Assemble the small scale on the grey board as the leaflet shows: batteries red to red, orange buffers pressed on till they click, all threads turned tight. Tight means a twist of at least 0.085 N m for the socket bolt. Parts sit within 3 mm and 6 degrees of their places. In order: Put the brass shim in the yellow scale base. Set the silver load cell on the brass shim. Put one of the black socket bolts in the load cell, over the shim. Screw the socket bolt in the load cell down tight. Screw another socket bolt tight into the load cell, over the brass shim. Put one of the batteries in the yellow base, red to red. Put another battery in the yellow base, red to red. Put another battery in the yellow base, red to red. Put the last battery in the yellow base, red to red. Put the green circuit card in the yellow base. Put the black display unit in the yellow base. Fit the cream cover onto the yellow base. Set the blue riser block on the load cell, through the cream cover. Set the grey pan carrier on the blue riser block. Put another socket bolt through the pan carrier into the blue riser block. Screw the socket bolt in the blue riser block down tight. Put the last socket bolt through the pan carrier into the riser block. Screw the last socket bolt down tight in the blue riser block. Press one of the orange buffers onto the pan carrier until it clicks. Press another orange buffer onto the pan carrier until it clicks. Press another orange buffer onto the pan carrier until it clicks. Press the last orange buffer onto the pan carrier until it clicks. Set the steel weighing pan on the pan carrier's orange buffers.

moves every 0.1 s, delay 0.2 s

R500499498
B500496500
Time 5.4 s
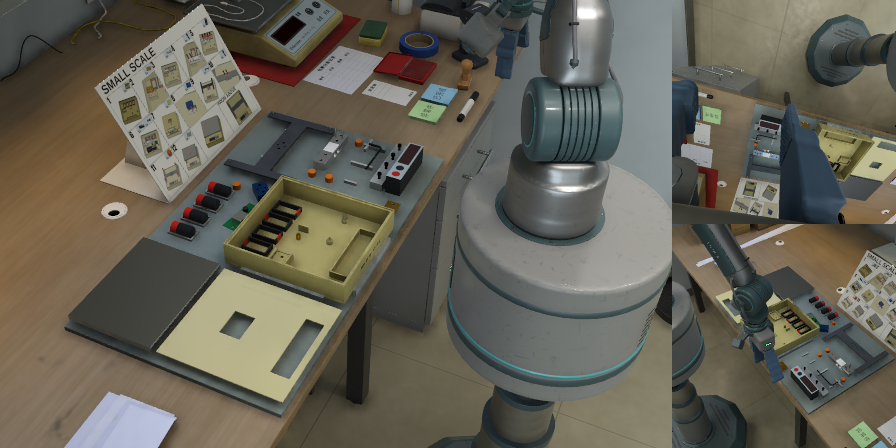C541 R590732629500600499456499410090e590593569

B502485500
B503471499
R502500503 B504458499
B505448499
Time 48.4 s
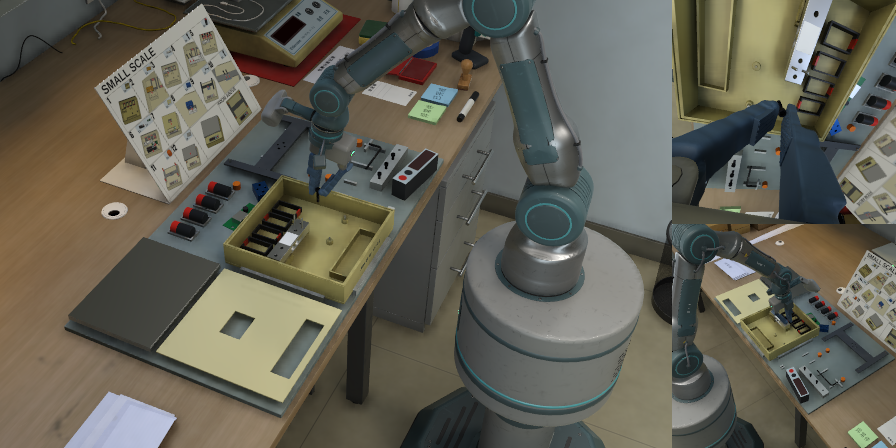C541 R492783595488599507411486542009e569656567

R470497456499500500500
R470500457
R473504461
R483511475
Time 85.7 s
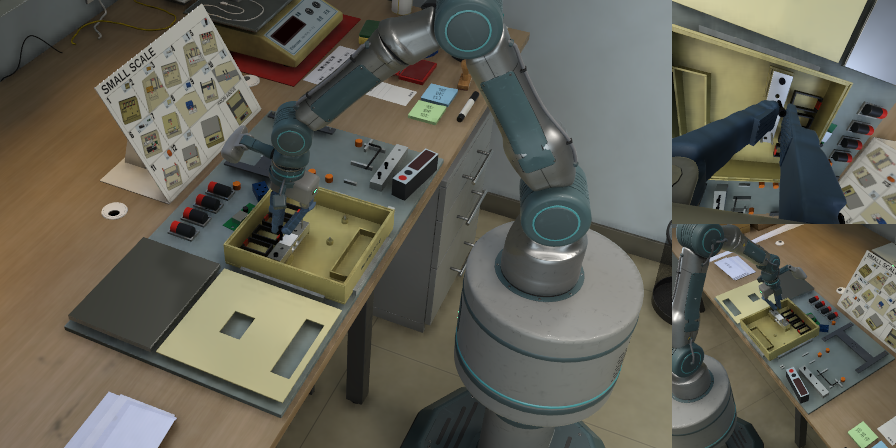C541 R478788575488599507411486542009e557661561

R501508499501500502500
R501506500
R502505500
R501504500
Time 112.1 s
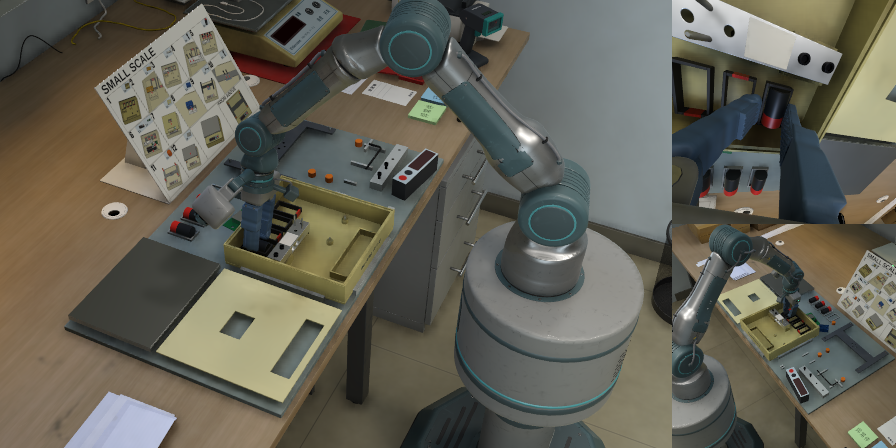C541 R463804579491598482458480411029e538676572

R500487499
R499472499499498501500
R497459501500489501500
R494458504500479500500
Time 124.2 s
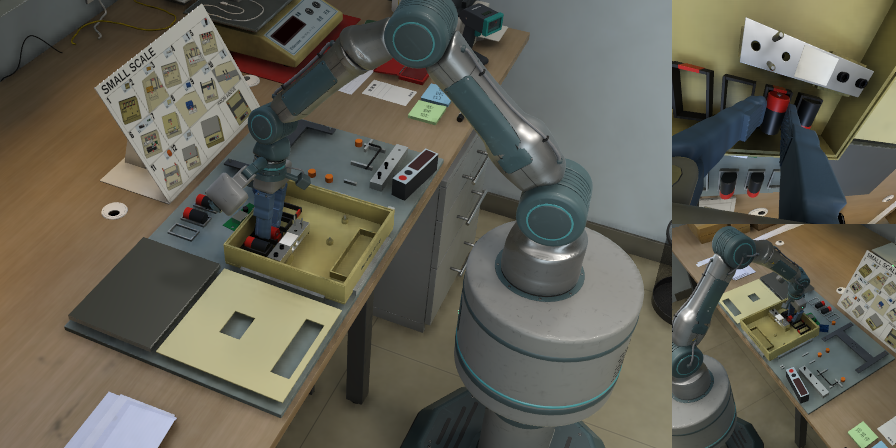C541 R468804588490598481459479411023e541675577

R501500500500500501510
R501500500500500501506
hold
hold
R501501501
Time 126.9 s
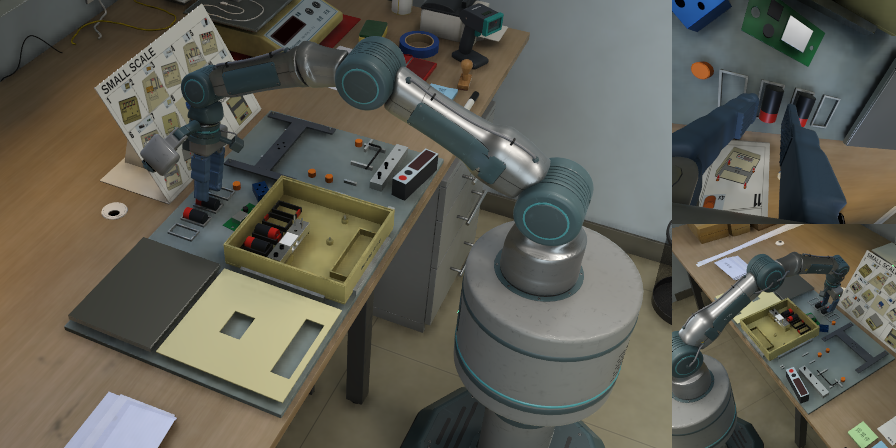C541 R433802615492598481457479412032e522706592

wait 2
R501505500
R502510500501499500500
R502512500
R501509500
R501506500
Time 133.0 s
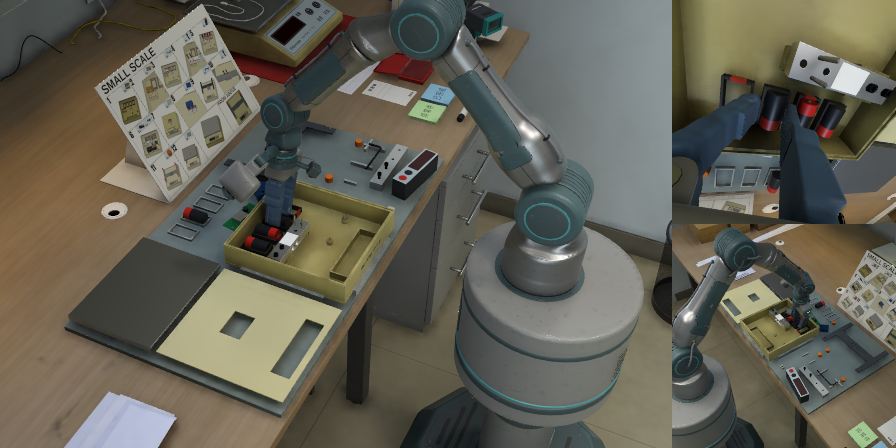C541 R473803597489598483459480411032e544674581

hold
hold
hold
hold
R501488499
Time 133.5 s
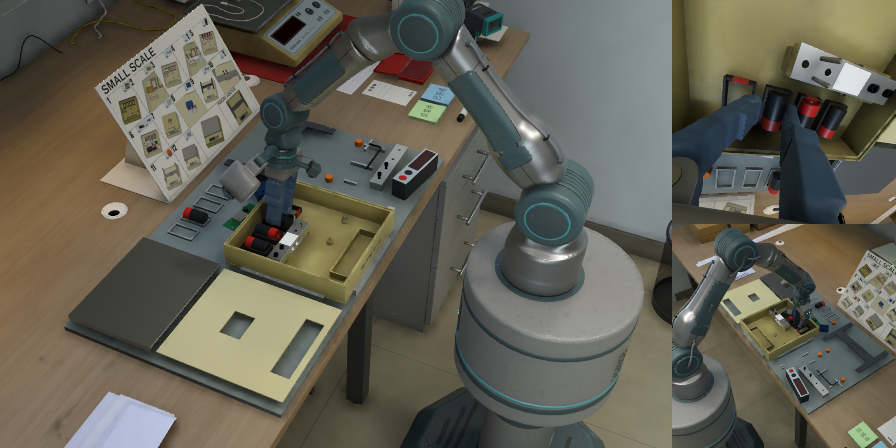C541 R473804598490598482459480411029e544674582

R500472499499498501500
R496459500500489501500
R491457502500479500500
R487469503500470500500
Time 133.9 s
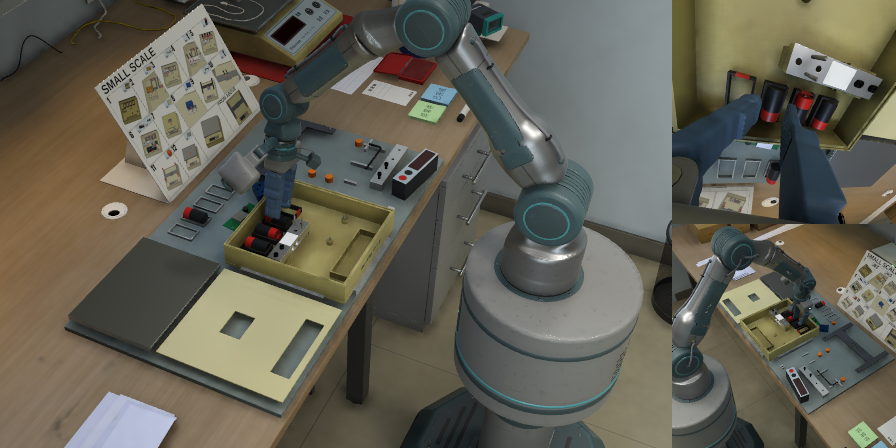C541 R473796598490598482461479410030e546672581

R485483504500464500503
R484493504500462499500
R483498504500462499500
R484501505500461500500
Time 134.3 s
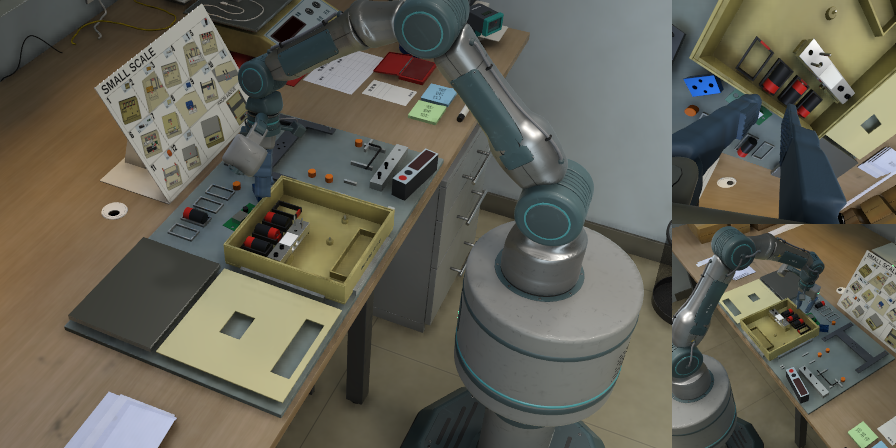C541 R466785599501598479512479403031e543675581

R485503505500461500500
R484504505500462500500
R484505505501462500500
R484506506501462500500
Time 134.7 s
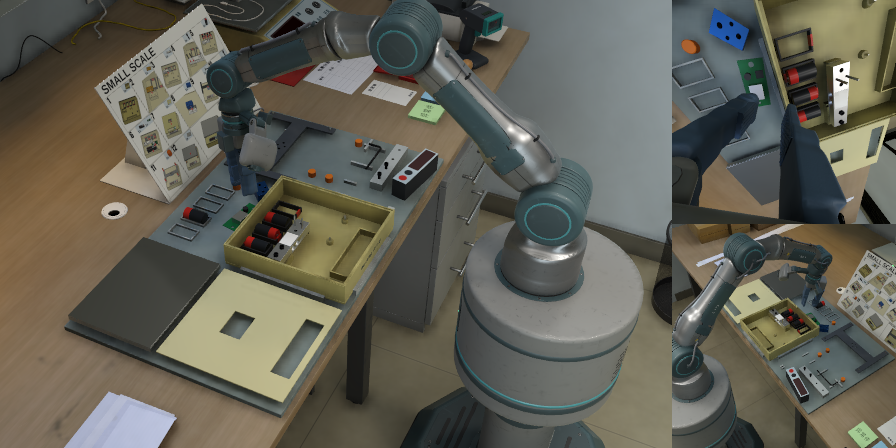C541 R460786601511598482558479421033e535682582

R484505506501462500500
R483505506501462500500
R483505507501462500500
R483505507501462500500
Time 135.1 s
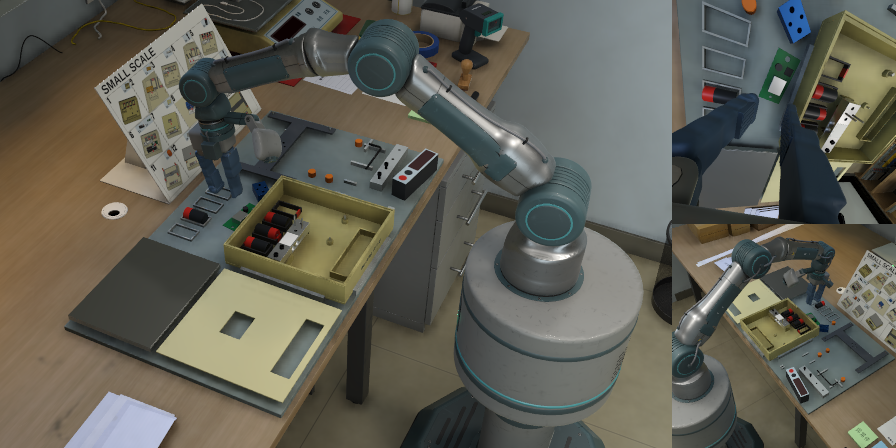C541 R451789604520598492594479472033e524695581

R483505506501462500500
R483505506501462501500
R483505506501462501500
R483504506501461501500
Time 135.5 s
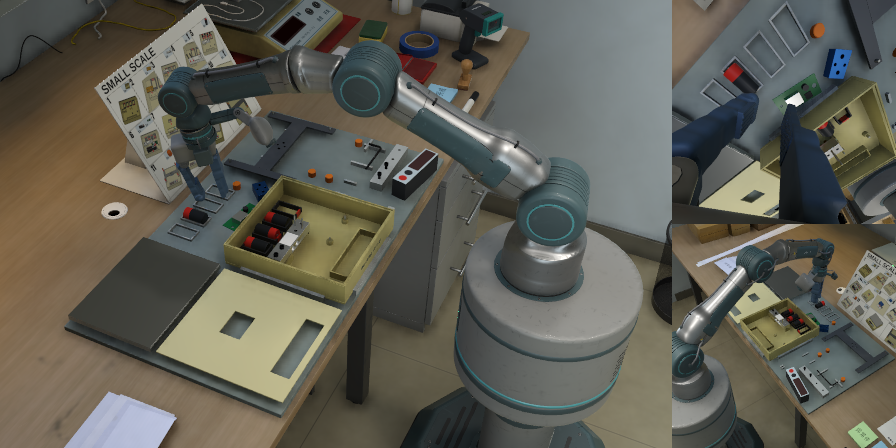C541 R443792607521598504594478527033e519703579

R482505507501461501500
R482507507501462501500
R483511506501465501500
R488516504501474501500
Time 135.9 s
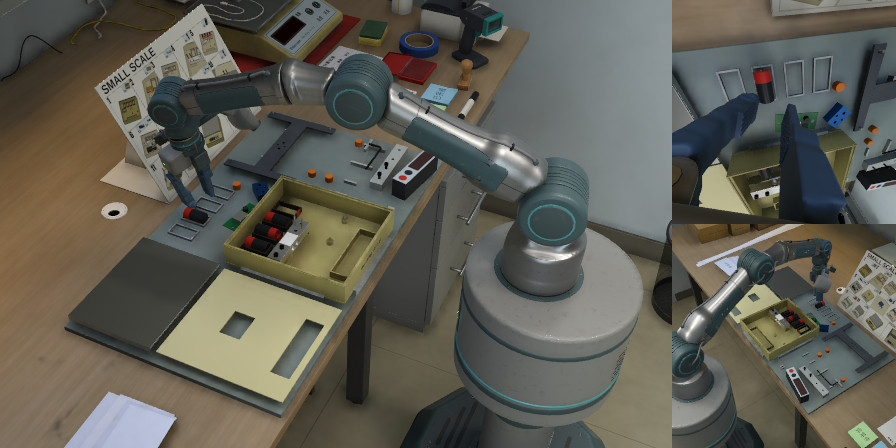C541 R435795610515598515564479574033e515708578

R494519502501485501500
R498512501
R501503500500499501500
hold
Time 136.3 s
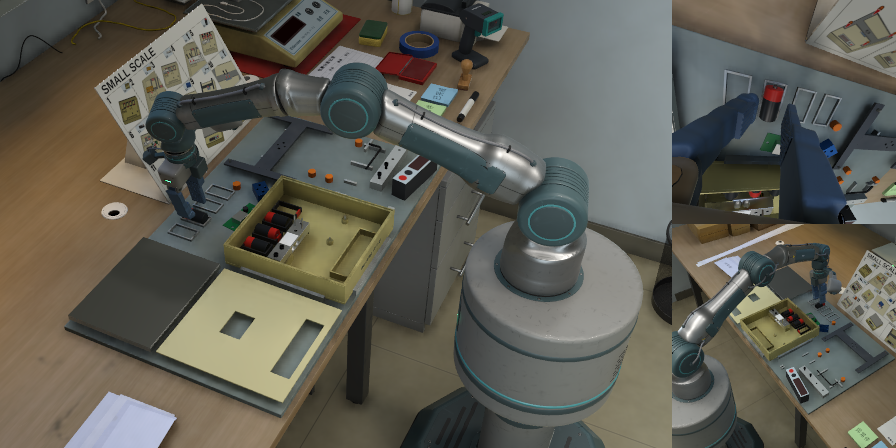C541 R431802611511598519543478588033e514711577

hold
hold
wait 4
R501504500
R501510500500499500500
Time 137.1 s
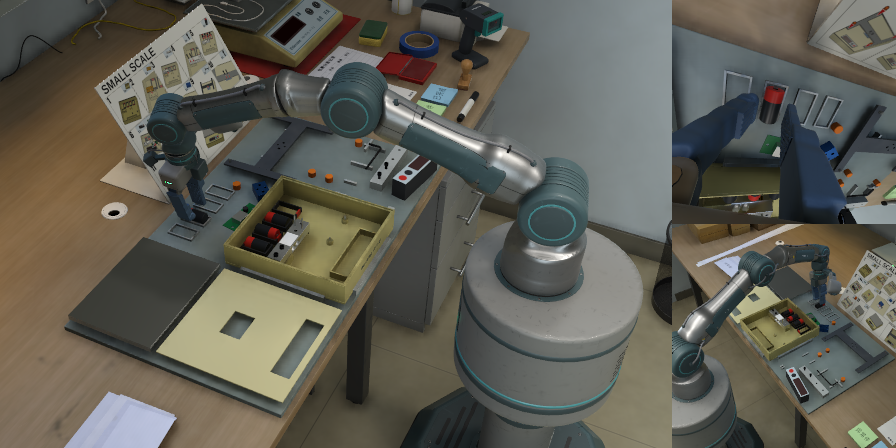C541 R431802611510598519543479588033e514711577

R501512500
R501510500
R501506500
R501503500
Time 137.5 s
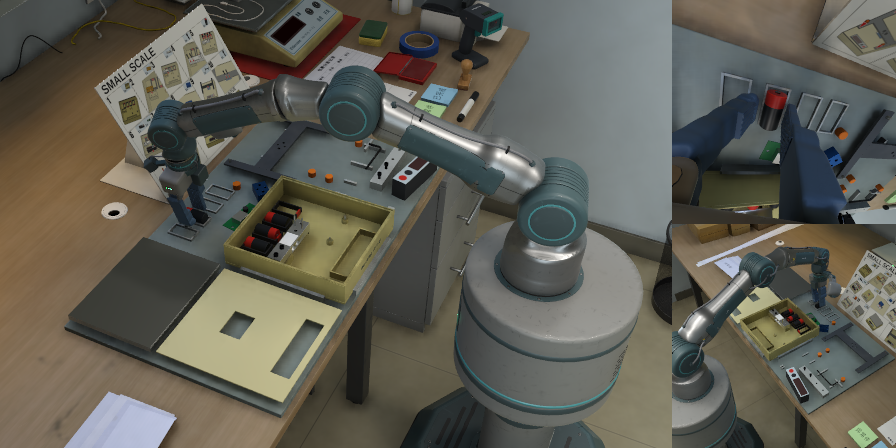C541 R431807611510598519542479588033e513713577

hold
hold
R502499500500500500467
hold
hold
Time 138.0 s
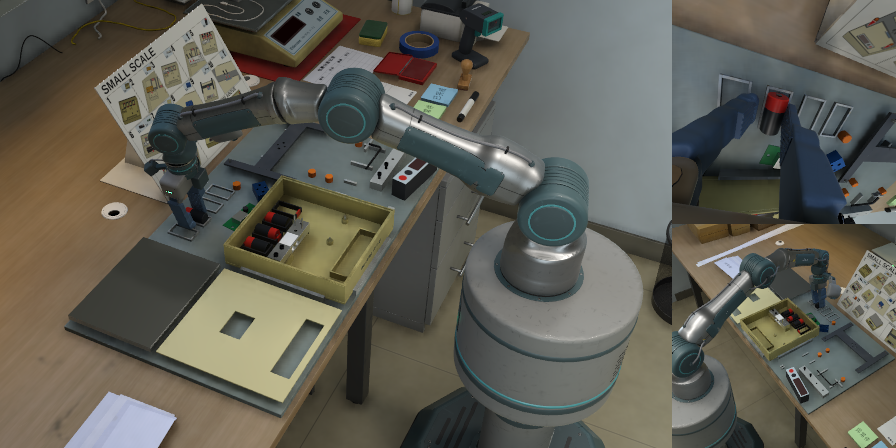C541 R431808611510598519542479588033e513714577

R501498500
hold
hold
hold
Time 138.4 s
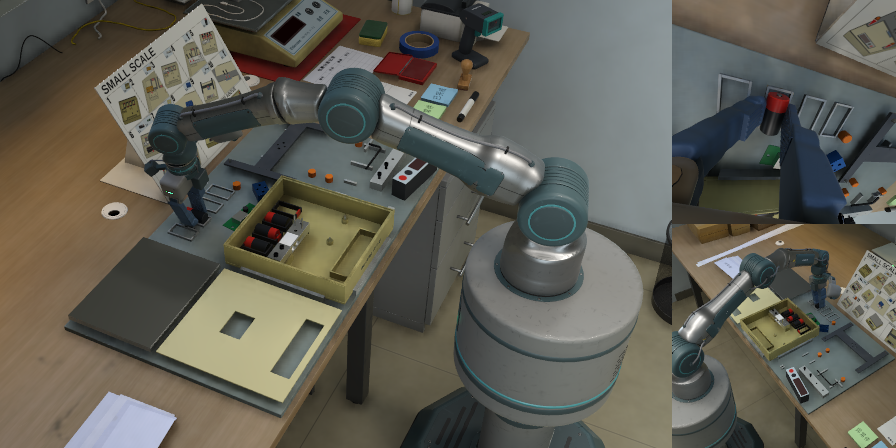C541 R431808611510598519542479588024e513714577

hold
hold
R502498500
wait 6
R504484500500505500500
R508471500500511501500
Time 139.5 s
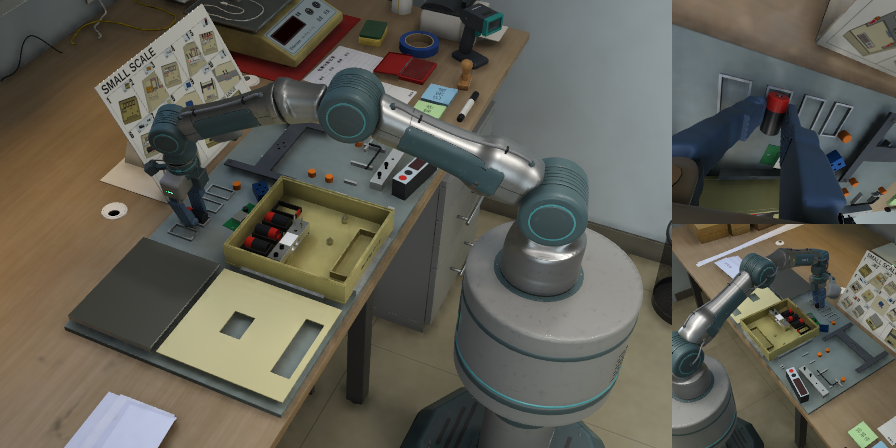C541 R431808611510598519542479588024e513714577

R514468500500522501500
R520477499500532500500
R522485499500537500500
R523488498501538500500
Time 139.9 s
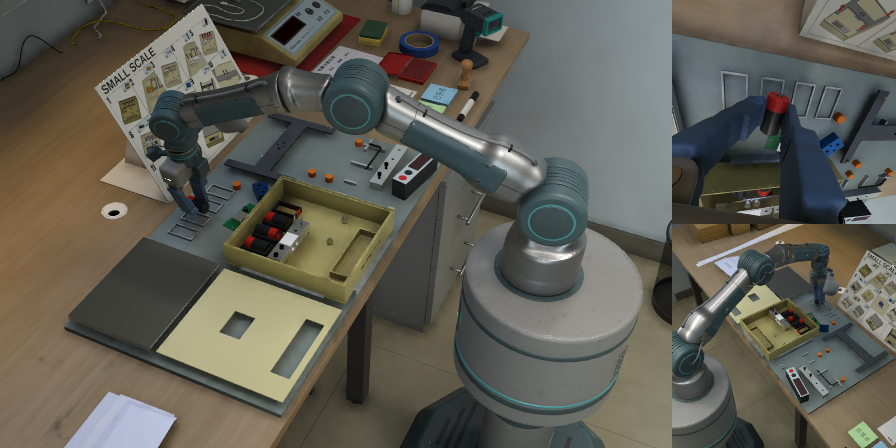C541 R435798611513598517562479576024e516707578

R523490498501539500500
R523490499500539500500
R522491499500538500500
R522491498500538500500
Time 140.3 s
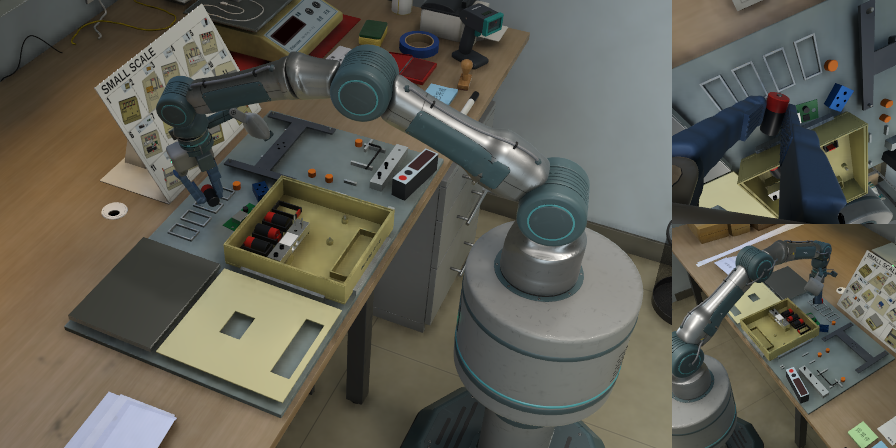C541 R444794610519598509593479529024e520701580

R522490498501538500500
R522490499500538500500
R521490498500538499500
R521491498500538499500
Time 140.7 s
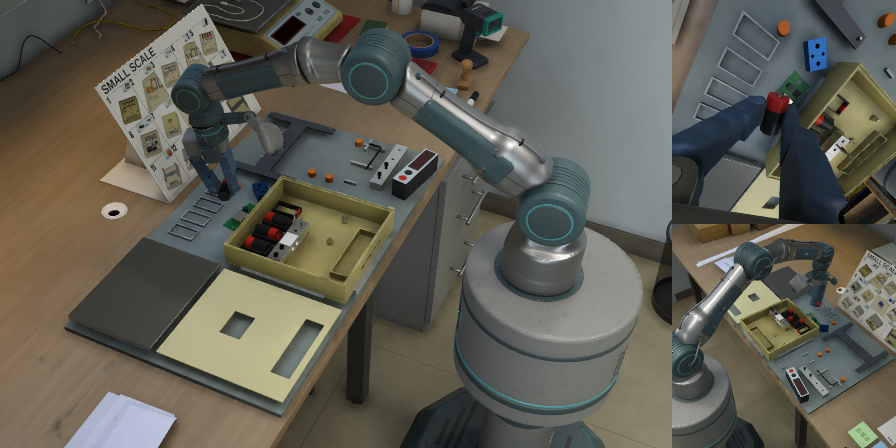C541 R453790609521598499594479474024e526693582

R520491498500538499500
R521490498500538499500
R520490499500538499500
R520491499500538499500
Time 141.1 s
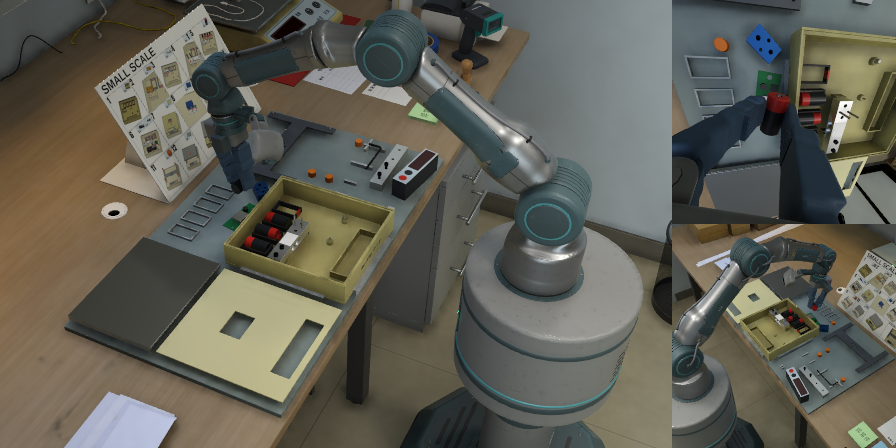C541 R460787609519598490570479432024e531687584

R520493499500538499500
R520495498500537499500
R520499498500538499500
R520505499500537499500
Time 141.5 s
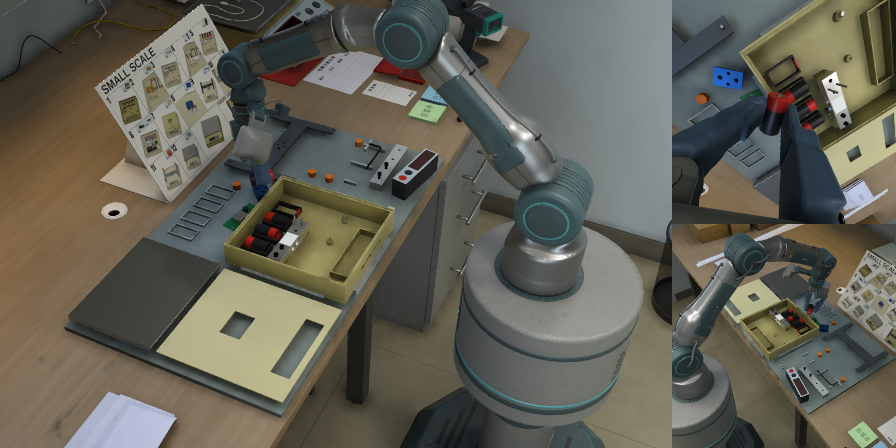C541 R469784608512597481521479405024e539679585

R518518500499533499500
R514529499499526499500
R508532499500515499500
R503526500
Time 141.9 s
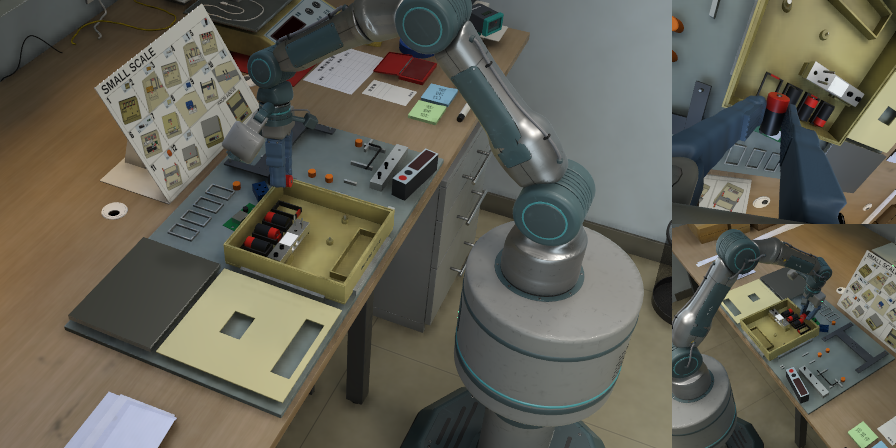C541 R477790608502597476464478409024e547674586

R501514500
hold
hold
hold
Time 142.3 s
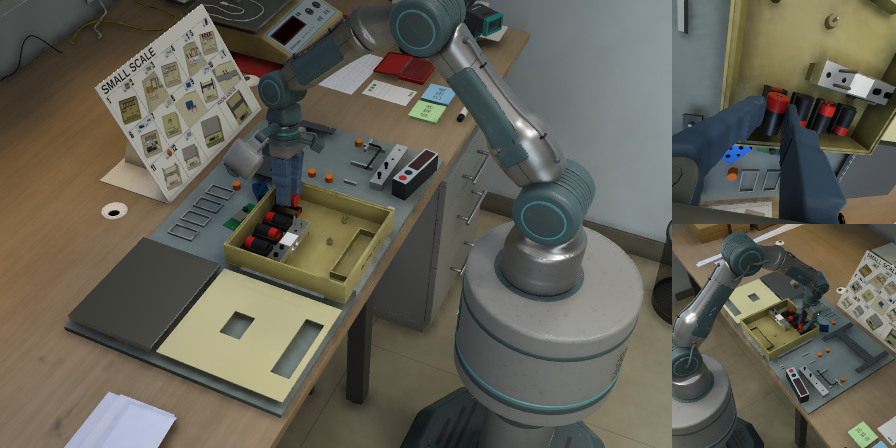C541 R478799608500597476457479412024e544676588

hold
hold
R500499499
hold
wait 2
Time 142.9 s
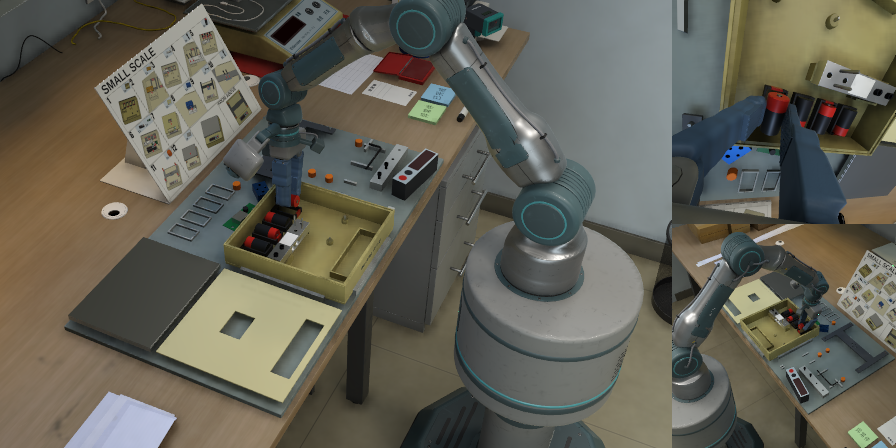C541 R478799608500597477457479412024e544676587

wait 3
R501504499
R500509499
R499507500500501501500
R497502502
R499501501501500503500
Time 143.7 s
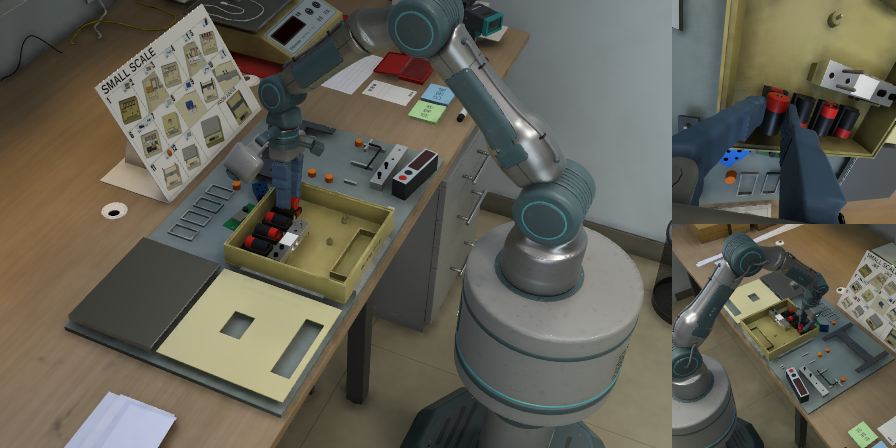C541 R478802607500597477457479412024e543677588

R500503500503500505500
R500503500504500507500
R500503500503500506500
R500502500502500504500
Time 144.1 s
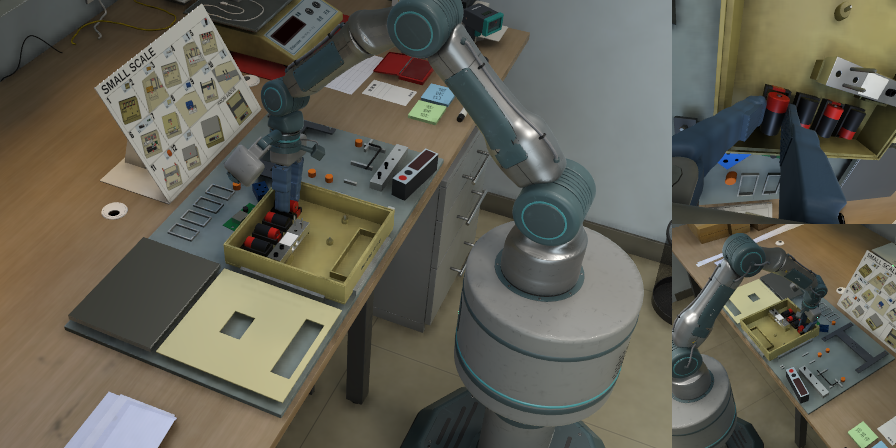C541 R478803608495598479457479412024e545676587

hold
hold
R500500500500500501510
R500500500500500501506
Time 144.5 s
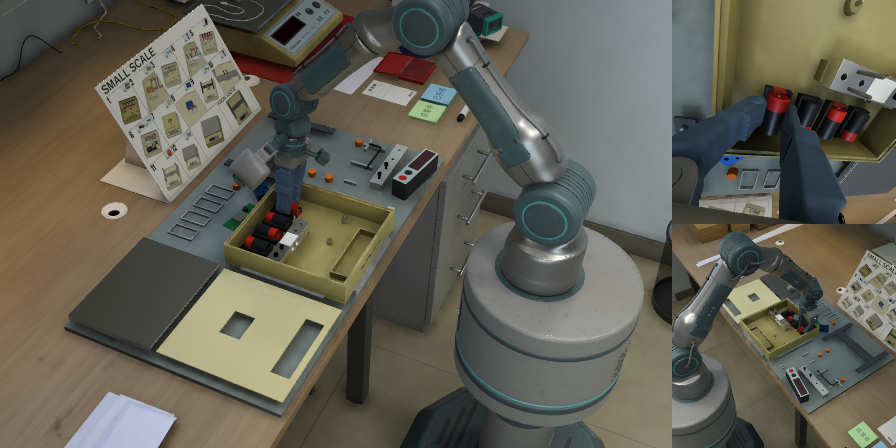C541 R478804608491598482458479411023e545675587

hold
R501500499
hold
hold
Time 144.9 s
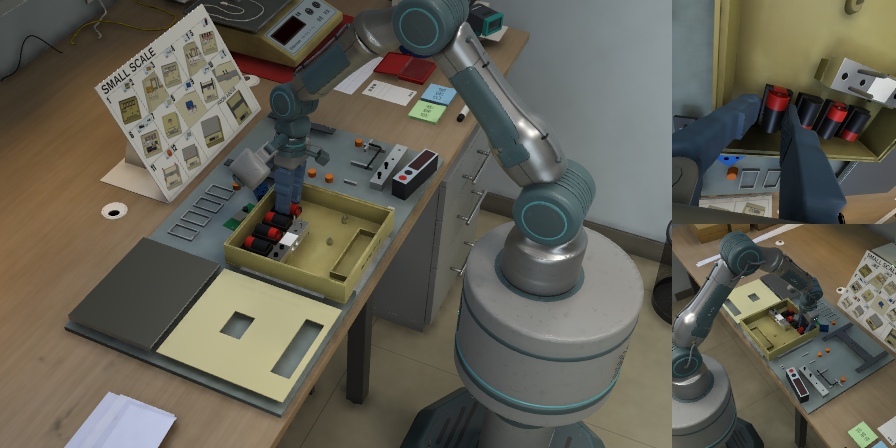C541 R478804608490598481458479412030e546675587

R500488498
R498475498
R490463497501502499500
R480462497502504498530
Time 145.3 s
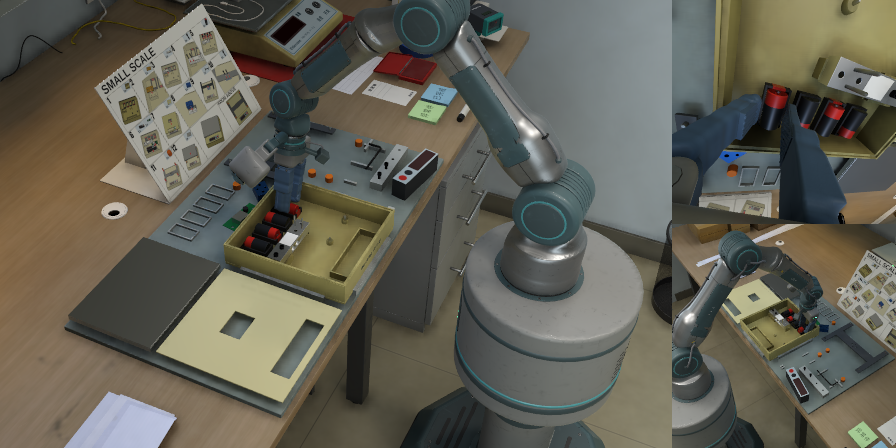C541 R477799607490598482458479412030e548673586

R468471496503505498500
R459484494503506497500
R457499494504507497500
R460511494504507497500
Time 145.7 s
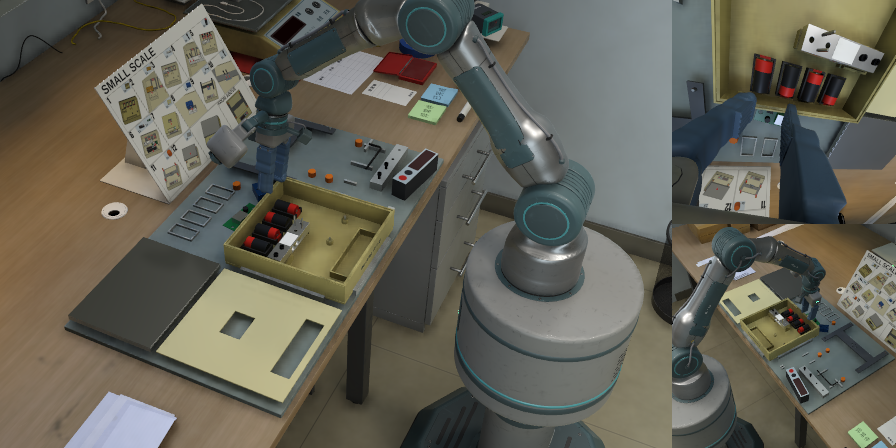C541 R464788606492599486451484414058e544674582

R471523495503505499500
R482532497502503500500
R493530500
R499523500500501501500
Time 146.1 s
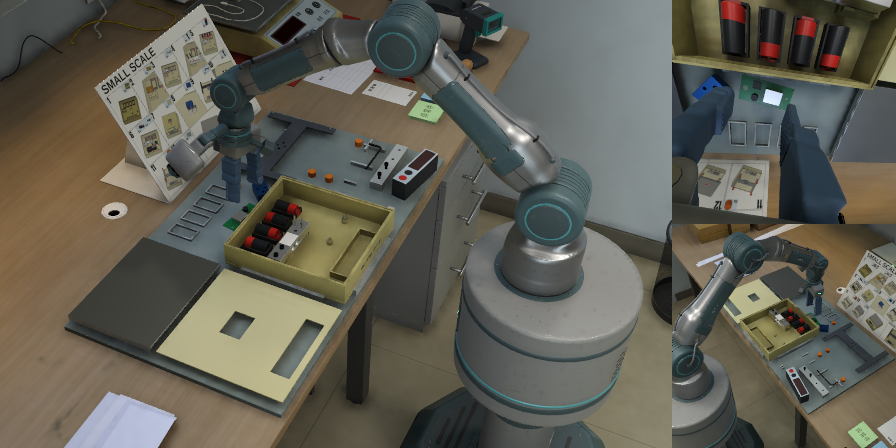C541 R451797604495599491444490418060e533684581

R501511500
hold
hold
hold
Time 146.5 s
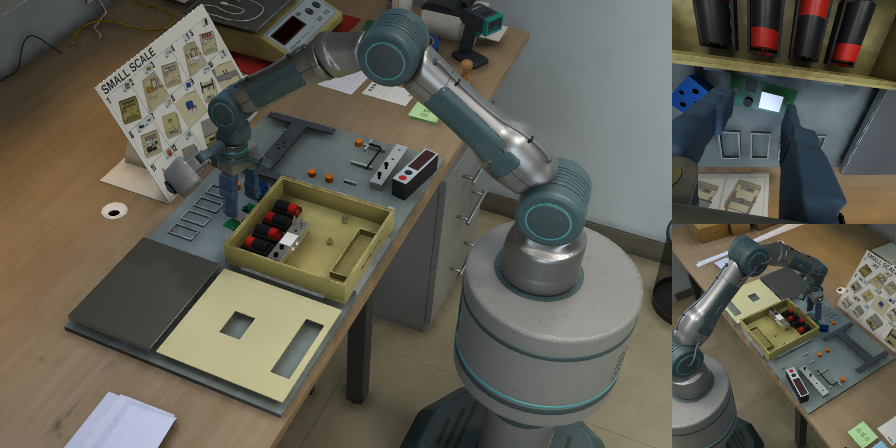C541 R450803604494599491444490418060e530687582

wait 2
R501506500500499500500
R502512500
R502515500
R501511500
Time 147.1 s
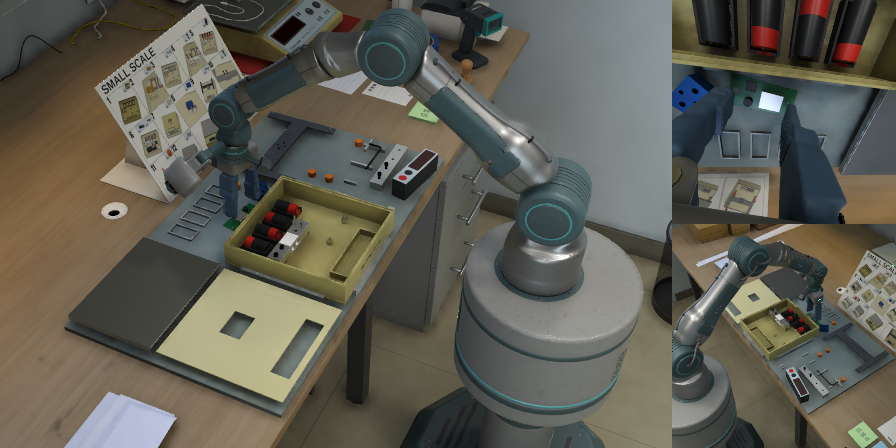C541 R450805604494599491444490418060e530689582

R501507500
R501503500
R502501501
hold
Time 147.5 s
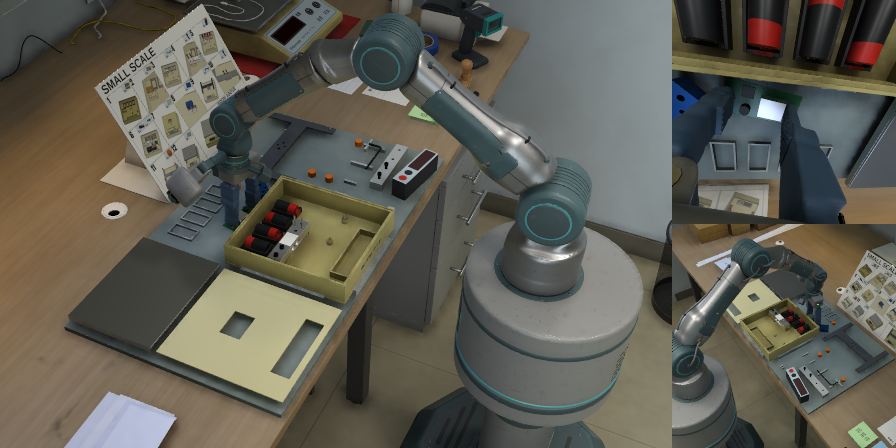C541 R451810604494599491444490418060e528690583

R501500500500500500481
R501500500
hold
hold
hold
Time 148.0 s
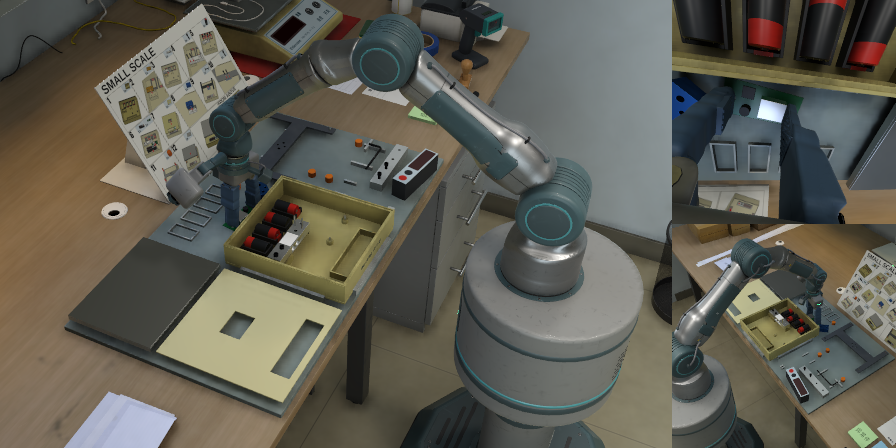C541 R451810604495600492444490418050e528690583

hold
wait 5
R501487499
R501472499
R501457499
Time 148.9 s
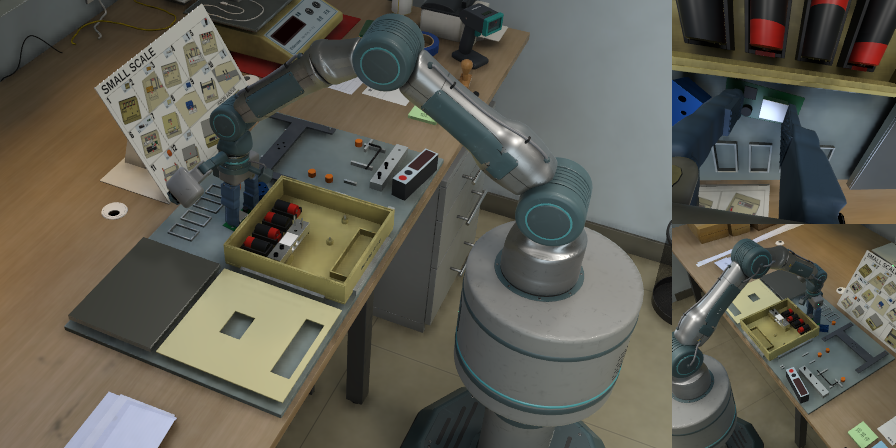C541 R451809604495599492444490418050e529690583

R502450499
R509449498
R519454495499498500500
R532470491500497500500
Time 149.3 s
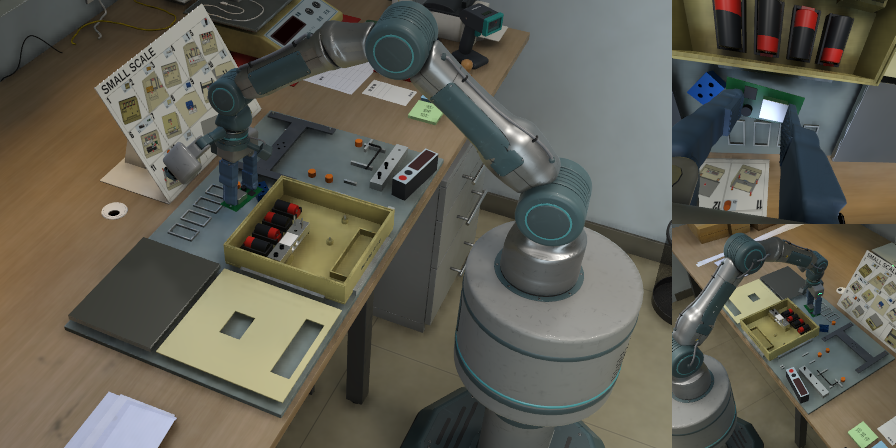C541 R452789604494599492444490418049e536680580

R543486488500496500500
R549499486500496500500
R550505485500496500500
R551508485500496499500
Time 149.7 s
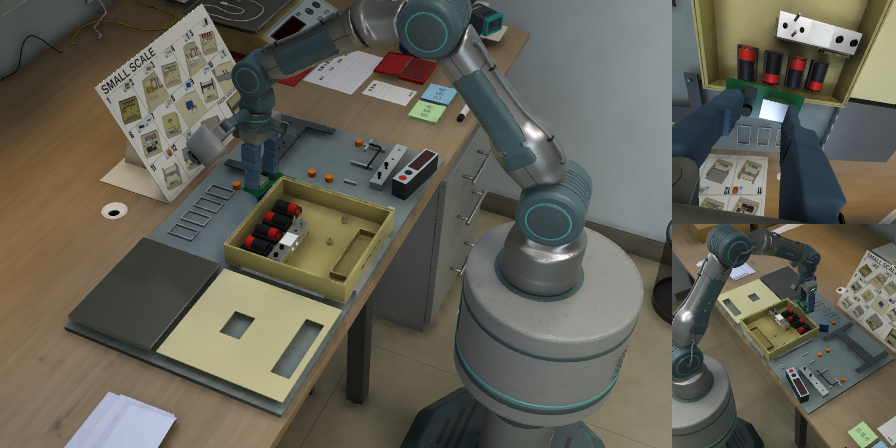C541 R466781600493599491448489415049e546671577

R550508486500496499500
R550508486500496500500
R548511486500496500500
R540520488500497500500
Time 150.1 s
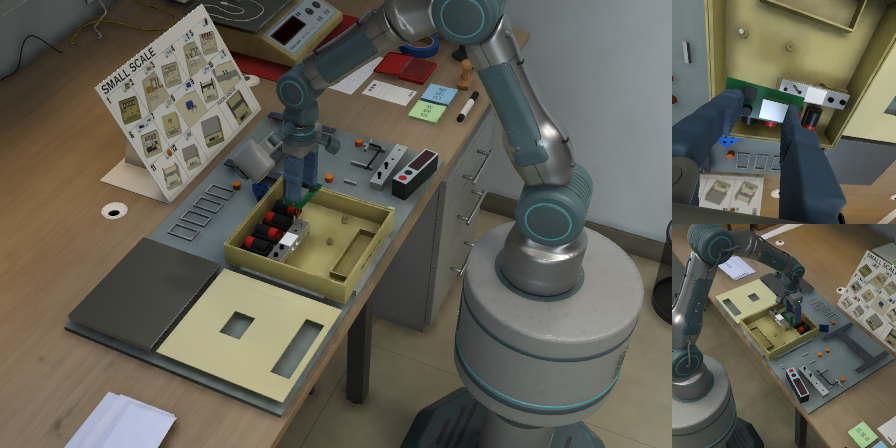C541 R489785593493599491454489412049e562660572

R530528491500497499500
R517529495
R508523498
R503512499
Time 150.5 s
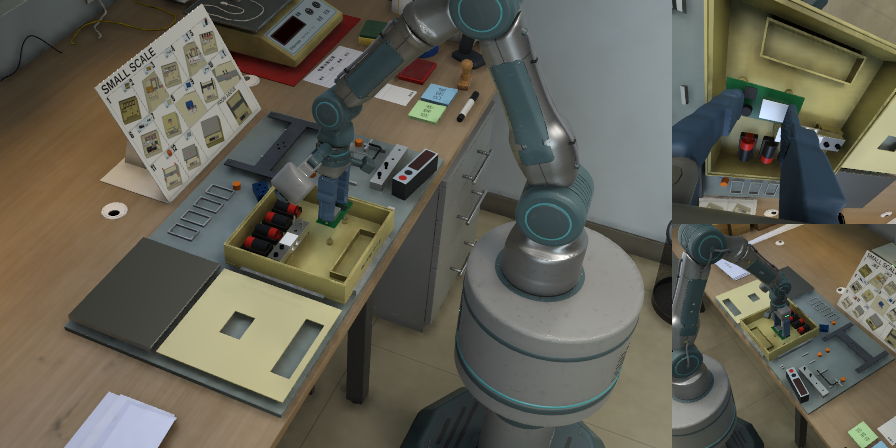C541 R502796589494599491458489410049e564659572

R501503500
hold
hold
hold
hold
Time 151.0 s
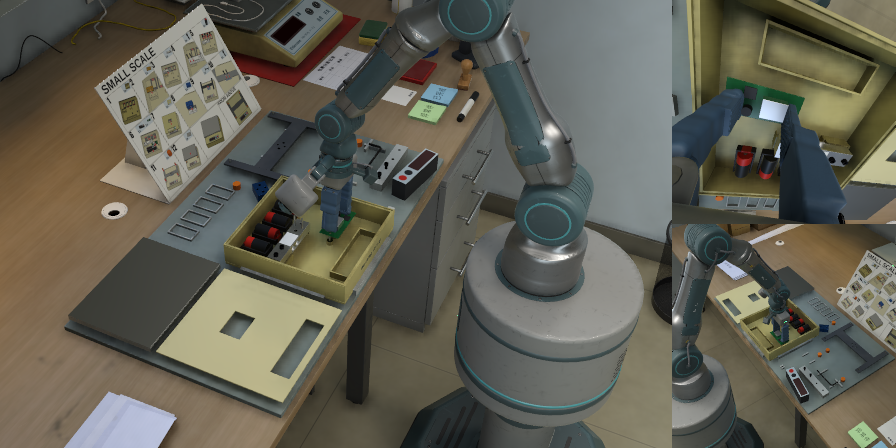C541 R503799589494599491458489410049e562660573

hold
R501503500
R501506500499500500500
R500506500
R500504500500500500500
R501503499
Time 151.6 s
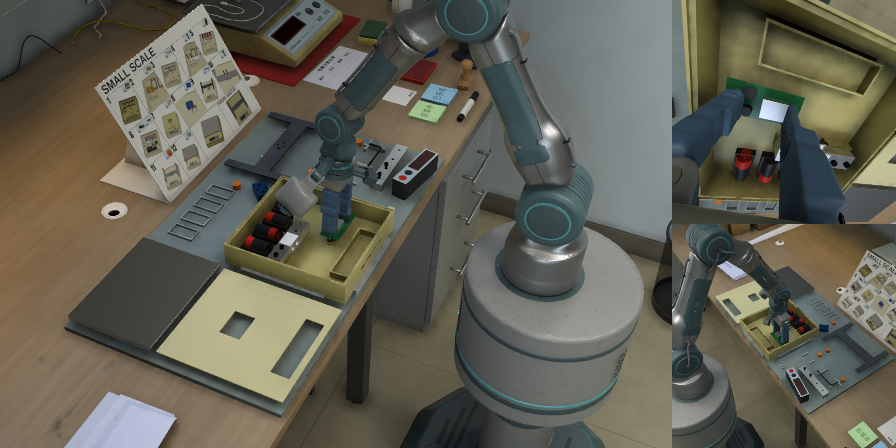C541 R503802589494599490458488410049e560661574

R501503499
hold
hold
hold
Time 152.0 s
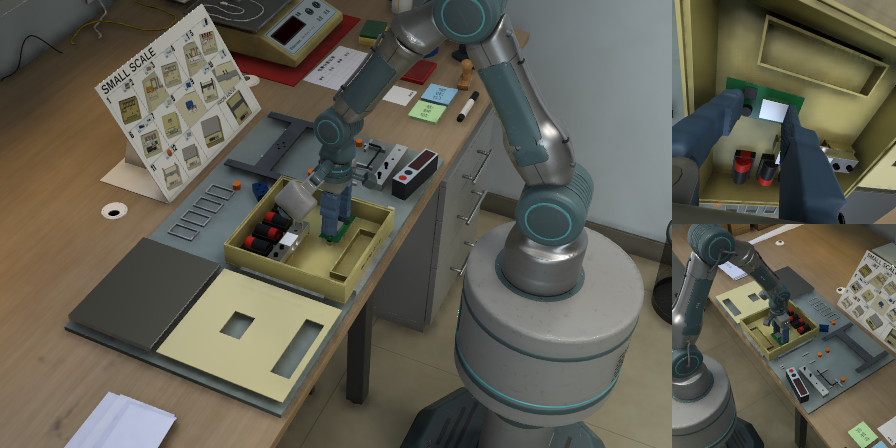C541 R503803589495600492458490410049e559662573

R501501499499500500510
R501501499499500500509
hold
hold
hold
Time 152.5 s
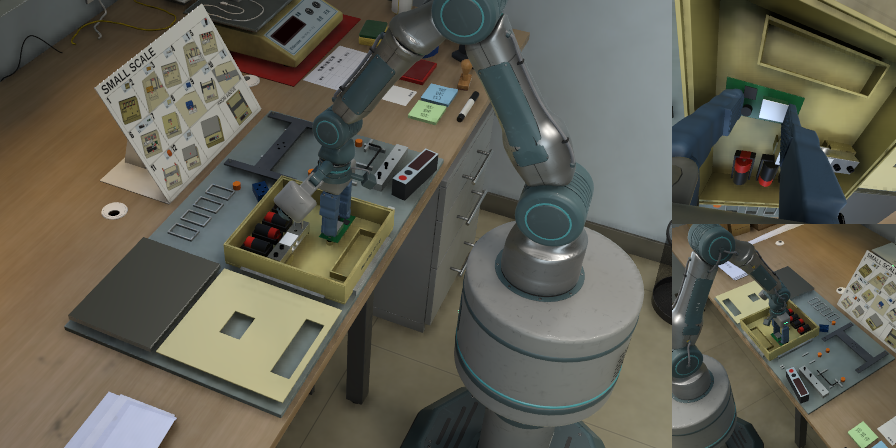C541 R503803589496600492458491410058e559662573

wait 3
R501488499
R502474501498501501500
R508462508498508502500
R515460516498516501489
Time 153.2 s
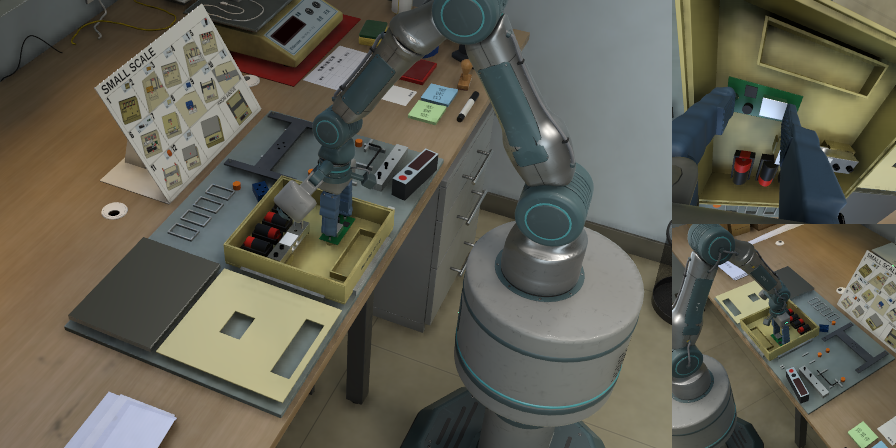C541 R503800589495599491458490410059e563660572

R523470526498525501500
R528484534498532502500
R531495538497535502500
R532500539498536502500
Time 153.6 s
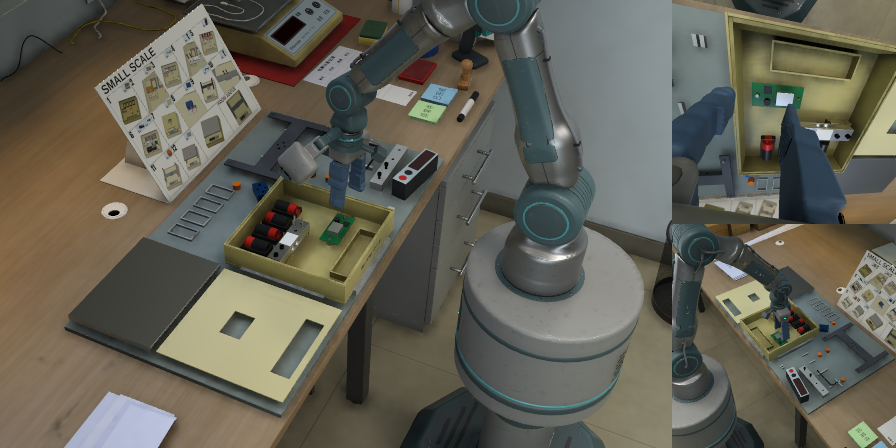C541 R510786598490599490435486426049e577654571

R532502540499536502500
R532502540500536502500
R533503540500537503500
R533502540501537503500
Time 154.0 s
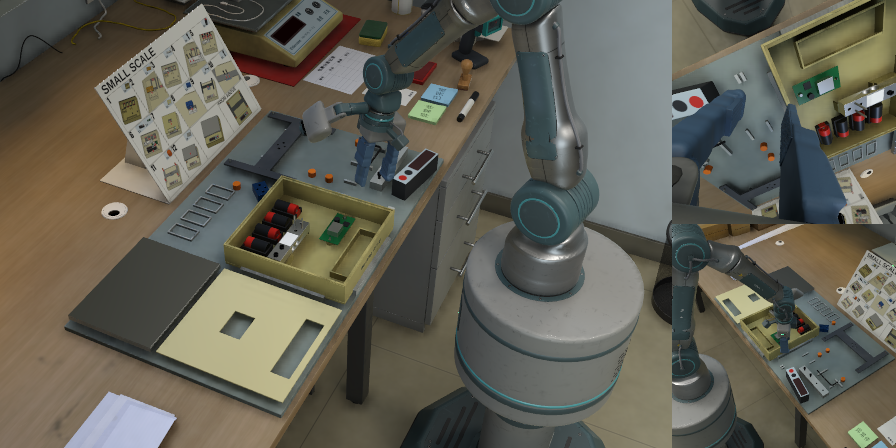C541 R523786614482598494407481470048e584653575

R533502540501536502500
R533502539501536502500
R532505538502535502500
R530508535503532502500
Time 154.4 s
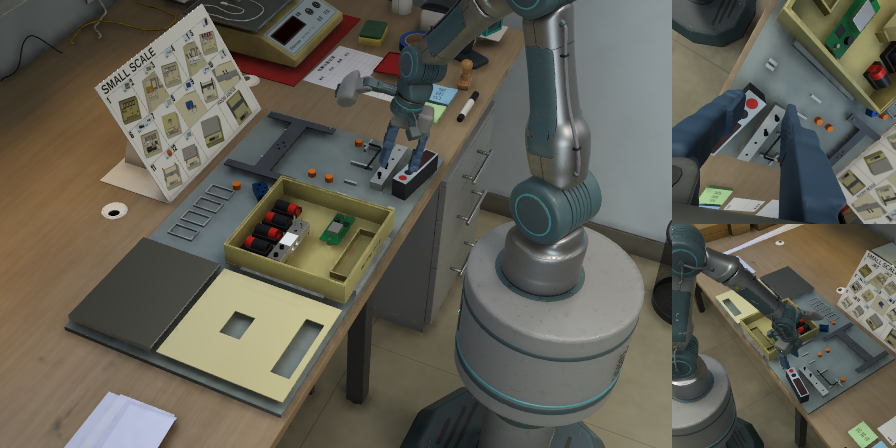C541 R536787632477597504405476522048e589653578

R520515523502522501500
R510519510502510500500
R503514503501503499500
hold
